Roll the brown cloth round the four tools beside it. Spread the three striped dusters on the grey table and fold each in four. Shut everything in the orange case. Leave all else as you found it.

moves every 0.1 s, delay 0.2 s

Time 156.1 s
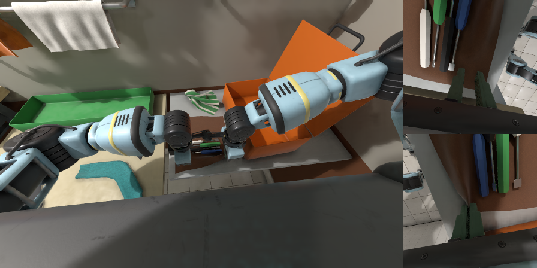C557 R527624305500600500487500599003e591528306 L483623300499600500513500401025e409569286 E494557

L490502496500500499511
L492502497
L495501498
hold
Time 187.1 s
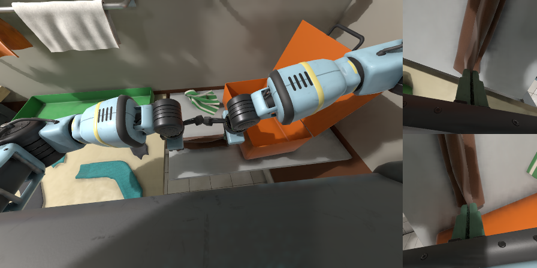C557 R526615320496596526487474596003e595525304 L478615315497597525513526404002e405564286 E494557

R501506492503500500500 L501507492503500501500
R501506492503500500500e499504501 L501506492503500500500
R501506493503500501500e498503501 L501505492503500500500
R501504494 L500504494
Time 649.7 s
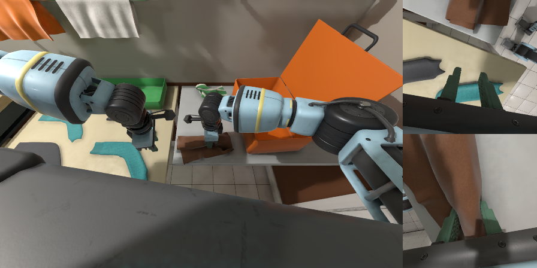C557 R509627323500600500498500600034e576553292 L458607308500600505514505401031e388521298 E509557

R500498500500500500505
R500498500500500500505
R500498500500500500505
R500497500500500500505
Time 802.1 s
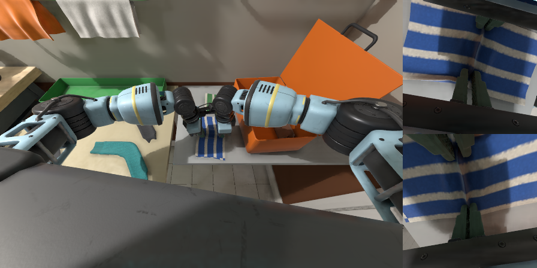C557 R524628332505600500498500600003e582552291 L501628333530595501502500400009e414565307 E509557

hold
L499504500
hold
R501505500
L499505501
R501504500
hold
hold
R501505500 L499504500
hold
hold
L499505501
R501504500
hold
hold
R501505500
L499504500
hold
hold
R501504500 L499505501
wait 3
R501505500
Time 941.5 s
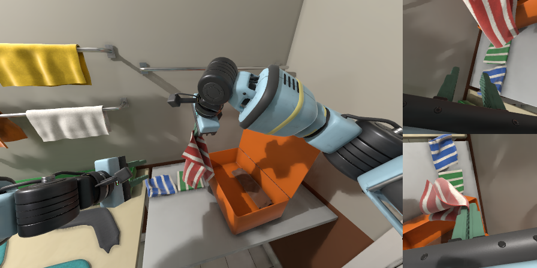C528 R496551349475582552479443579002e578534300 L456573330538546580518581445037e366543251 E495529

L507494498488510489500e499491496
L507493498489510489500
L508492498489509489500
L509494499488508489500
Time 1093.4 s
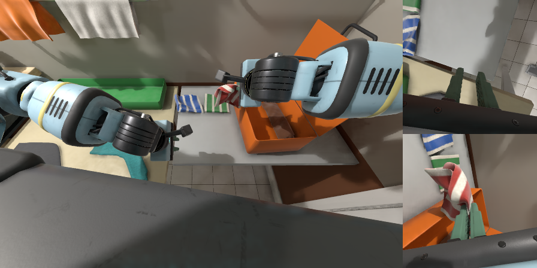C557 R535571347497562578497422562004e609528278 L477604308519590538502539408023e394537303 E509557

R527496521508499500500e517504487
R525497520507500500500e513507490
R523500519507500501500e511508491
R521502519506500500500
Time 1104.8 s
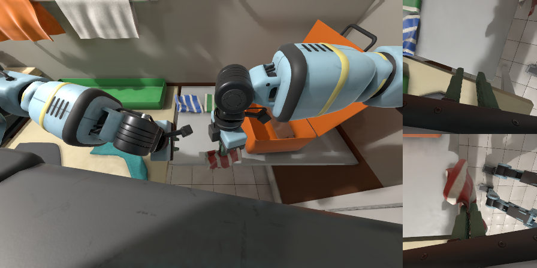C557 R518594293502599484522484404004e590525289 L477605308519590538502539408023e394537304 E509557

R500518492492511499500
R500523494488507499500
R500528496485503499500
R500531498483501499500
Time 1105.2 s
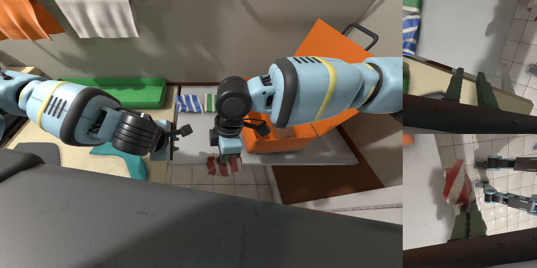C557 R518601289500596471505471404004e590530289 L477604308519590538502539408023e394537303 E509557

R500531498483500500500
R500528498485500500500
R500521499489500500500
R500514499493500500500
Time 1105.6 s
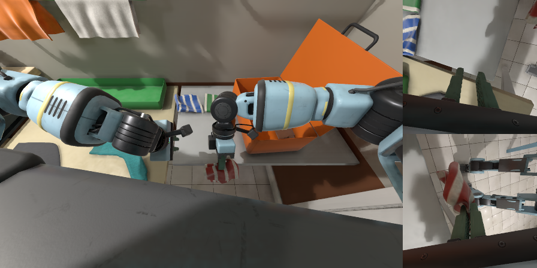C557 R518614288501586449504449414004e586544290 L477604308519590538502539408023e394537303 E509557

R500506499497500500500
R500502499
hold
hold
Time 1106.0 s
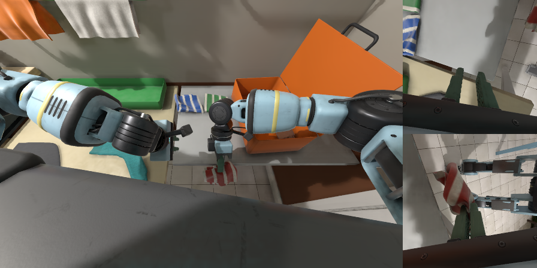C557 R518618288501583444504444417004e584548291 L477604308519590538502539408023e394537303 E509557

hold
hold
hold
hold
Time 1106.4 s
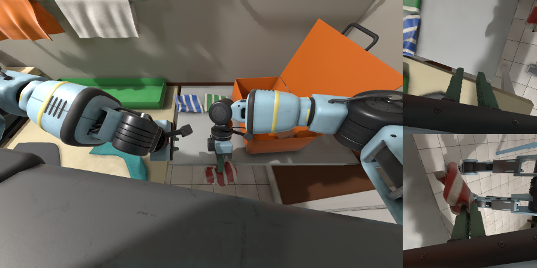C557 R518618288501583444504444417004e584548291 L477604308519590538502539408023e394537303 E509557

hold
hold
hold
hold
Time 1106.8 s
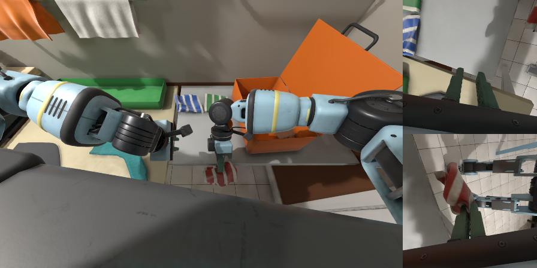C557 R518618288501583444504444417004e584548291 L477604308519590538502539408023e394537303 E509557

R500501502499500500500
R500503503498500500500
R500505505497500499500
R500507507496500499500
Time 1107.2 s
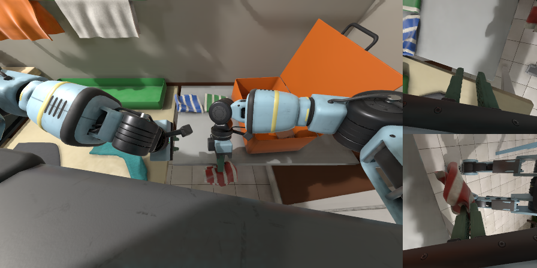C557 R518618289501582443504443418004e583548291 L477604308519590538502539408023e394537303 E509557

R499507508495500500500
R499507509496499500500
R500505511497500500500
R500504511498500500500
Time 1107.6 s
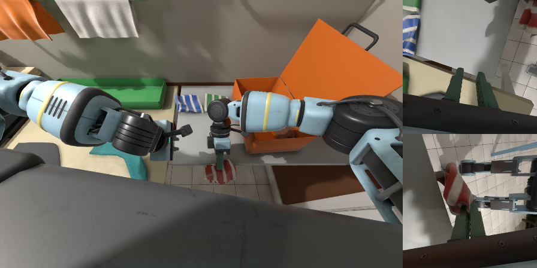C557 R517621292501578438504438422004e579552291 L477604308519590538502539408023e394537303 E509557

R500503512499500500500e490500502
R499502513499500499500
R499501514
R499501513499500500500
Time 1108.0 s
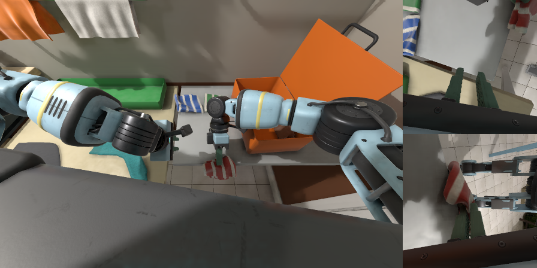C557 R517623298502577436503436423004e574553292 L477604308519590538502539408023e394537303 E509557

R500501514
R500501514
R500500514
R500500514
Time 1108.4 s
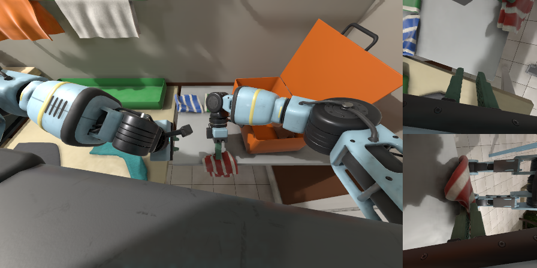C557 R517623304502576435503435424004e570554292 L477604308519590538502539408023e394537303 E509557

R499501514
R499501514
R500501513
R500501513500500500500
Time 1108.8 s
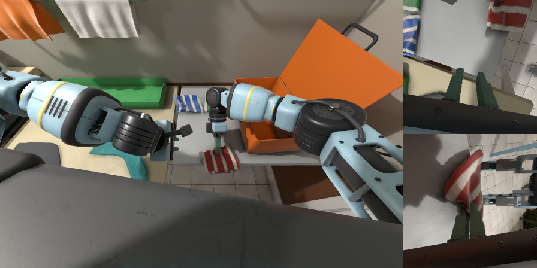C557 R517623310502576436503436424004e564555293 L477604308519590538502539408023e394537303 E509557

R500501509
R500500506
hold
R500500501
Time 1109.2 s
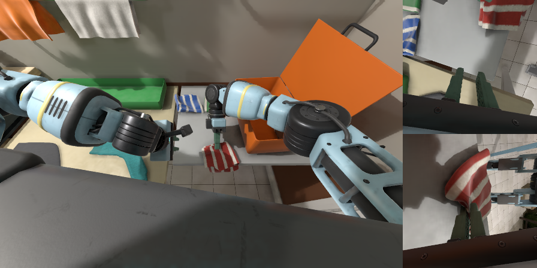C557 R517624315502577436503436424004e559556292 L477604308519590538502539408023e394537303 E509557

hold
hold
hold
hold
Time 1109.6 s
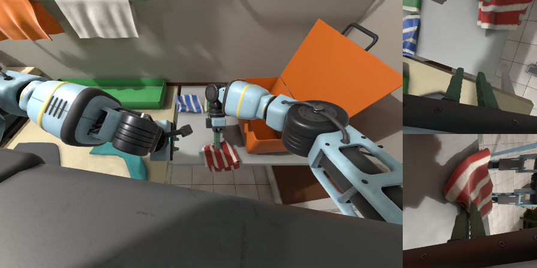C557 R517624315502577436503436423004e559556292 L477604308519590538502539408023e394537303 E509557

hold
hold
hold
hold
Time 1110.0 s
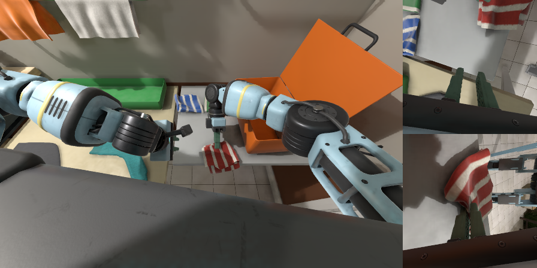C557 R517624315502577436503436423004e559556292 L477604308519590538502539408023e394537303 E509557

hold
hold
hold
R500500499
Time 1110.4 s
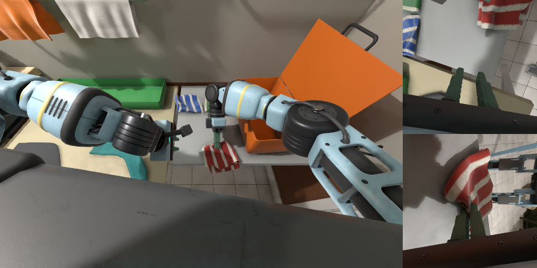C557 R517624315502577436503436423004e559556292 L477604308519590538502539408023e394537303 E509557

R500499498
R500498497
R500498496499500501510
R500499497499500501504
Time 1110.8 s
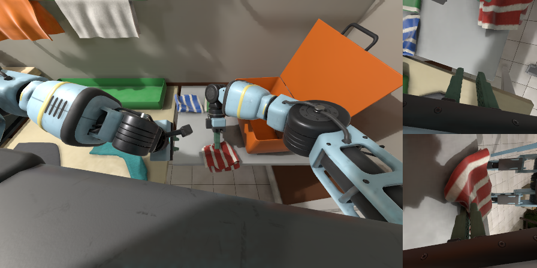C557 R517623314502577436504436423004e560556292 L477604308519590538502539408023e394537303 E509557

R500499498500500500503
R500498499
R500498500500500500512
R500498501
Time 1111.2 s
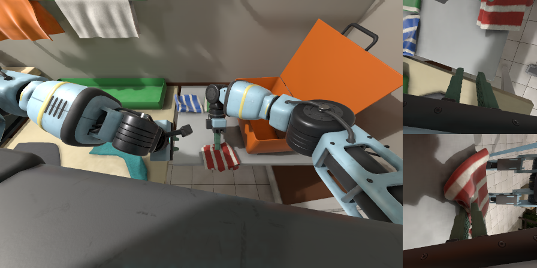C557 R517623313502576435504435424007e562555293 L477604308519590538502539408023e394537303 E509557

R500497502500500500513
R500495505
R500493508
R499492510
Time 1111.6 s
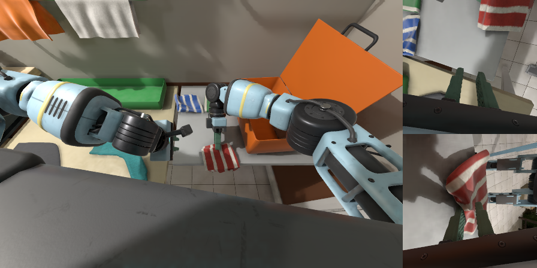C557 R517621314502576435504435424020e561555293 L477604308519590538502539408023e394537303 E509557

R499491510
R500491510501500501500
R501491509502499501500
R501490508506496502500
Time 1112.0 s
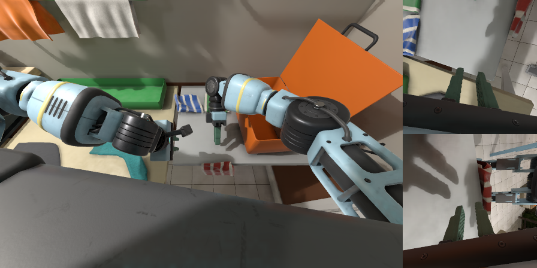C557 R517617319501577436504436423020e557553293 L477604308519590538502539408023e394537303 E509557

R500490506510494503503e517481504
R501490504512493505500
R502490502513491505503
R502489502514490506500
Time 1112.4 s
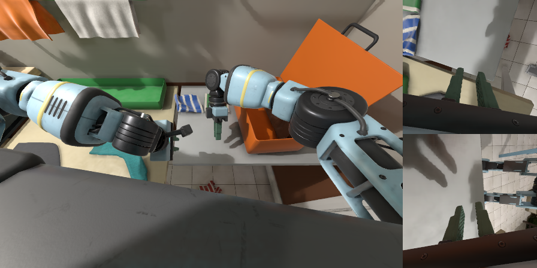C557 R517613321502584446513446417023e563546294 L477604308519590538502539408023e394537303 E509557

R501490502514490506500
R502492500511489505500
R502494498509486504503
R503497497507484503500
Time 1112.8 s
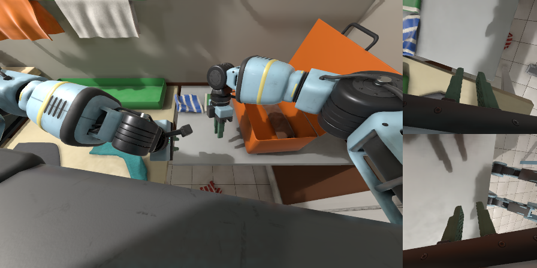C557 R518609321502593464531465412024e574539294 L477604308519590538502539408023e394537303 E509557

R503499495505483503500
R504500494504483502500
R504500495505483502500e508492498
R504500495505483502500
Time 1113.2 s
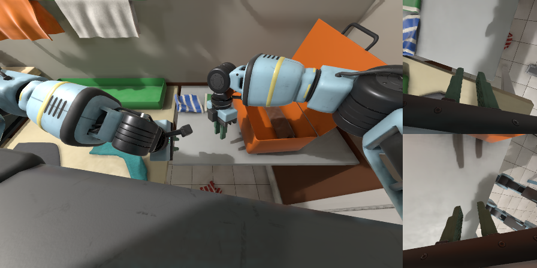C557 R519608319506596473554474419027e578537293 L477604308519590538502539408023e394537303 E509557

R503499495504483502503
R503500494504483502500
R503499495505483503500
R503500495505482503500
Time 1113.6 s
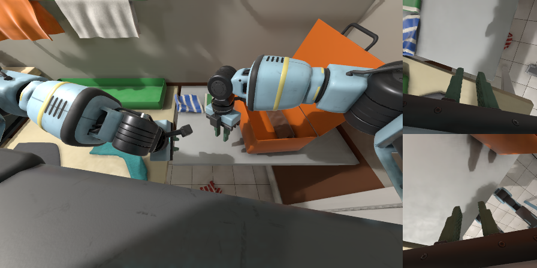C557 R521608317508598482573482434030e581535292 L477604308519590538502539408023e394537303 E509557

R503500495505482502500
R503500495505483502500
R502499495504483502504e509495497
R502499495504483502500e508494497
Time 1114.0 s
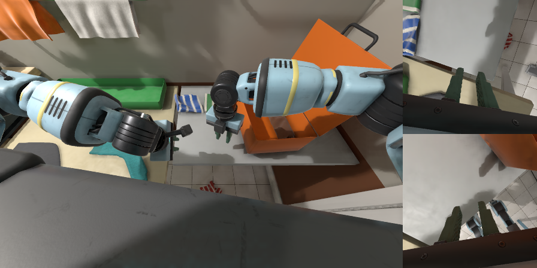C557 R522608314508599492589490455030e586534291 L477604308519590538502539408023e394537303 E509557

R502500495505483502503e508495497
R503499495505483502500
R503499494504483502500
R502499494505483502500
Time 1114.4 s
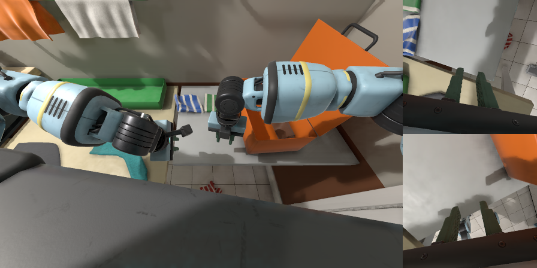C557 R523608312505600501598495479035e590532289 L477604308519590538502539408023e394537303 E509557

R502500495505483502500
R502501495504483501500
R503502494504483499504
R504503493505483497500
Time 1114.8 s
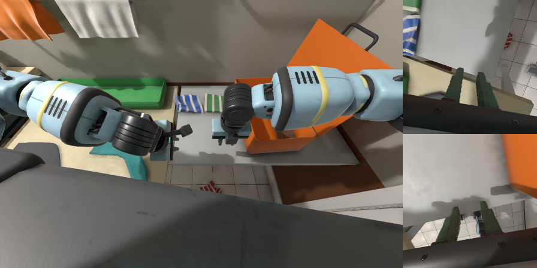C557 R524608310501600509600498505035e594531287 L477604308519590538502539408023e394537303 E509557

R504503493506484496500
R504503494506484495500e499493500
R504504494506484494503e497493501
R504504494506484495500e498495500
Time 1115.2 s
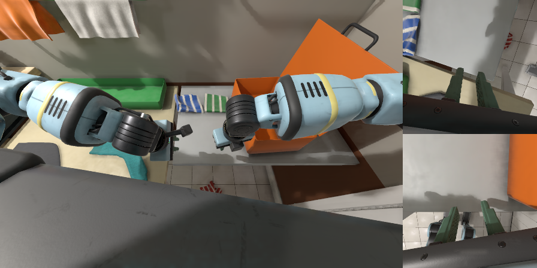C557 R526609306503598517595492529039e595530287 L477604308519590538502539408023e394537303 E509557

R504504493506484495500
R504504493506484494500
R503505493506483494503
R503504494506484495500
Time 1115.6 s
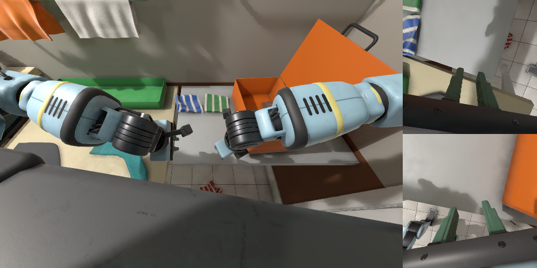C557 R527611303506596527585481550042e594528287 L477604308519590538502539408023e394537303 E509557

R503503494506484495500
R504504493506484494500
R504504493507484494503
R503504493507484494500e497495502
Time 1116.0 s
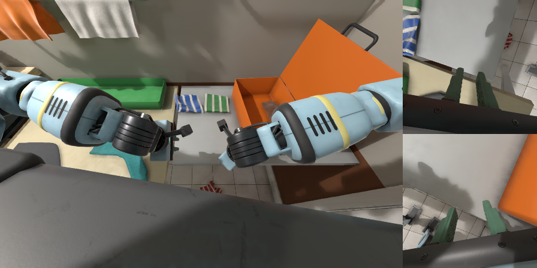C557 R529613300505593537568469567045e594528287 L477604308519590538502539408023e394537303 E509557

R503504493506484494500
R503504493506484495500
R503504493506484495500
R503506494508485494500
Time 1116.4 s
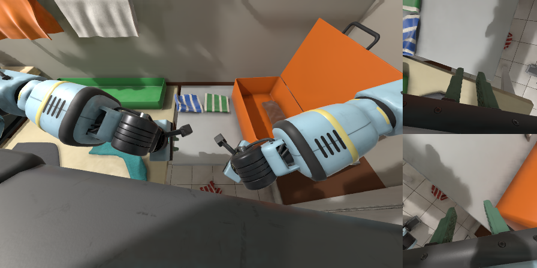C557 R530614297502588547547458577048e593526287 L477603308519590538502539408023e394537303 E509557

R503507494510487494503
R503508494512488495500e497518503
R504509494513489495500e500528501
R504511494514490495500e502536499
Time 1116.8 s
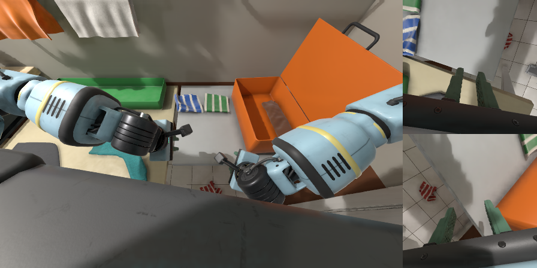C557 R532617295498581559527444578051e592530289 L477604308519590538502539408023e394537303 E509557

R504511494515491495500e502538498
R504510494515491495500e503536496
R503510494515490496500e503534494
R503510493515490496500e504533492
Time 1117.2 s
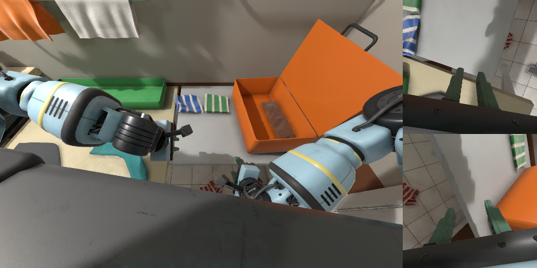C557 R533622292493567574511427567051e592546288 L477604308519590538502539408023e394537303 E509557

R503509493514491495500e509534488
R503509493514491495500e518536481
R504509494513492496500e523534476
R503505496508495498500e516520484
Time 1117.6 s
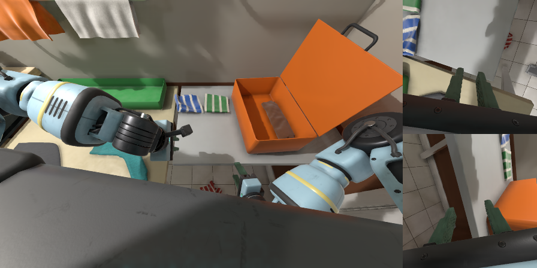C557 R535626289485550585497414550051e597561282 L477604308519590538502539408023e394537303 E509557

Re506507494
hold
hold
R500502499502499499500e504504496
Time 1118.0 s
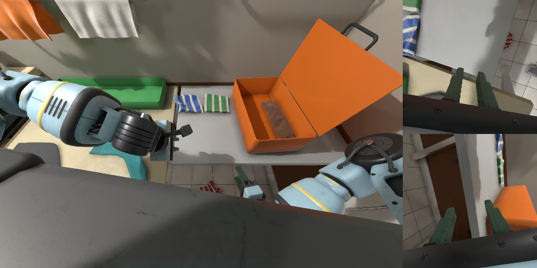C557 R535627288482544588493410544051e601566278 L477604308519590538502539408023e394537303 E509557

R501503498504497499500e507508492
R501502498503498499500
hold
hold
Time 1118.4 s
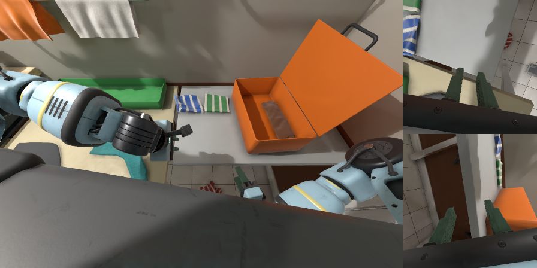C557 R535628288480541589491409540051e602568276 L477604308519590538502539408023e394537303 E509557

hold
R501503498498500500500e505502495 L498494503
R503506495496501499497e509505491 L496487508
R505509491493502499500e512508487 L493477514499500500500
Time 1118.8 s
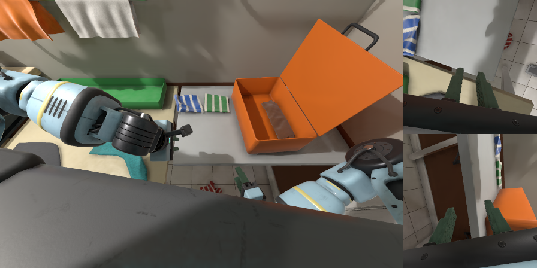C557 R535628288480542589491409541051e603569275 L477603308519591538502539408023e393536303 E509557

R507512489490503498494e515509484 L491469519498500500500
R507514487488503498500e516509482 L489463522498500500500
R508516486487503498497e515509482 L488461523498500500500
R508517487488503498500e513509482 L488460521
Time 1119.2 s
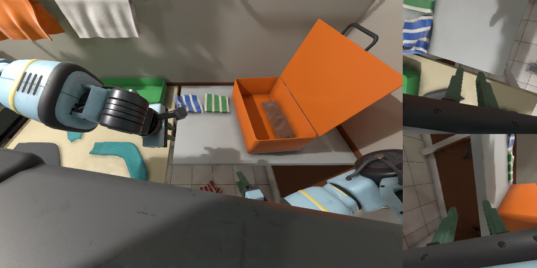C557 R538633283485554583491416553044e609572269 L473591316519591536502537407023e387528298 E509557

R507517489488503497500e511509483 L488459519
R506517492488503498500e510508483 L488456515502500500500
R504518494489503499500e508508485 L488456510503500500500
R503518496489502499500e506507487 L489455507504500500500
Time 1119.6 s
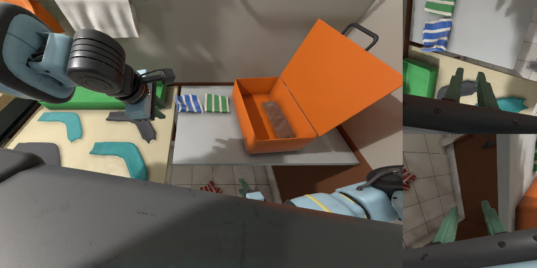C557 R540640278490569572491427568041e614576261 L468573324519591536502537407023e382520292 E509557

R503518497489502499500e505506488 L488454507504500500500
R503518498490502499500e502503494 L488453506504500500500
R503518498490502499500 L488453506504500500500
R502518498490502499500 L488454505505500500500
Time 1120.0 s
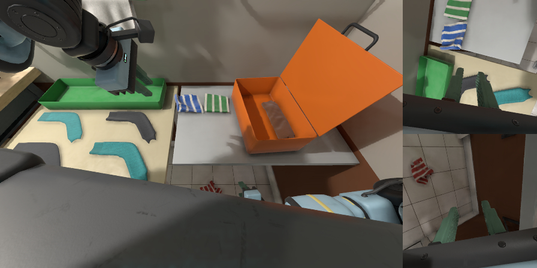C557 R542648277493579561492439579041e616579257 L463553327519589542502542409023e378514287 E509557

R503518498490502499500 L489454504505500501500
R503519498490502499500 L489455499506499501500
R502520499491502499500 L490455493508499500500
R501520499492501500500 L491457488509500500500
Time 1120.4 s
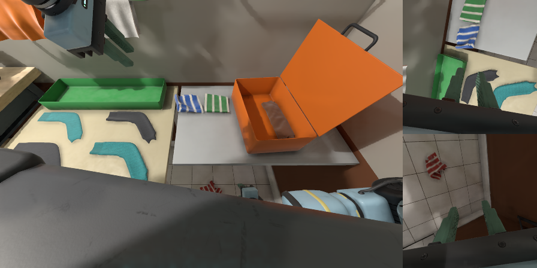C557 R543656276497587549494451587041e615579258 L458533329519585548502549413023e377509283 E509557

R501519500493501500500 L491457484510500500500
R502520500493502500500e494502505 L492456482510500500500e499490492
R502520500493502500500 L492457482510500501500e501493497
R502519500494502500500 L492459483509500501500e503492498
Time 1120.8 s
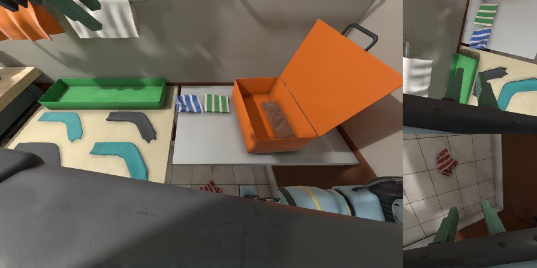C557 R543665276498592539496461592041e613580259 L454514322519578560502561421023e375504279 E509557

R501518500494501500500 L493462485508500500500e502489494
R501514500495501500500 L495470488507500500500
R500508501497501500500 L497481492505500500500
L498491497
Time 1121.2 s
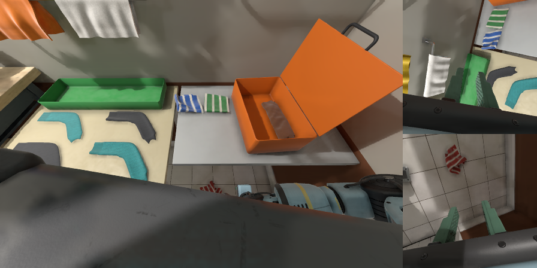C557 R544672276499595531498469595041e611581260 L451497316519569570502571429023e376500277 E509557

R500501500
L500500500
hold
R501500500
R506503500
